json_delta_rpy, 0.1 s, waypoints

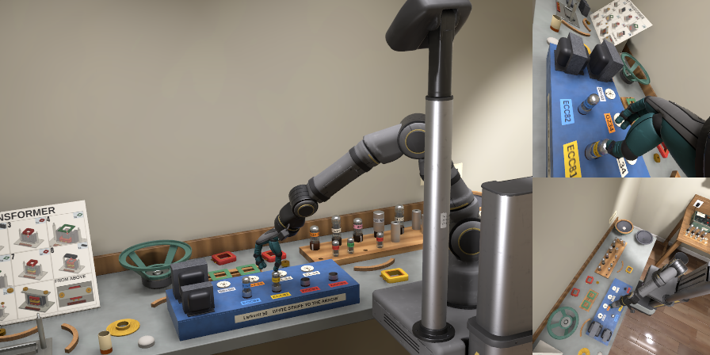R 317 403 120, -2 1 -100, 82 58 -1, 30, tips 12 20 104, 18 62 106, 3 62 106. Base. Camera -1118 843 793, 92 -29 -28, -31 -95 -5

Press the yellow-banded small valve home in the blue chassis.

{"arm": {"position": {"x": 2.2, "y": -1.7, "z": -4.0}, "rotation": {"roll": -0.6, "pitch": -1.3, "yaw": 0.1}, "grip": 0.59, "thumb": {"thumb_x": 2.7, "thumb_y": -13.4, "thumb_z": 2.1}, "index": {"index_x": -0.5, "index_y": 5.0, "index_z": -0.1}, "middle": {"middle_x": 0.0, "middle_y": 5.4, "middle_z": 0.0}}, "base": {"forward": 0.2, "left": -0.1, "turn_left": 0.0}}
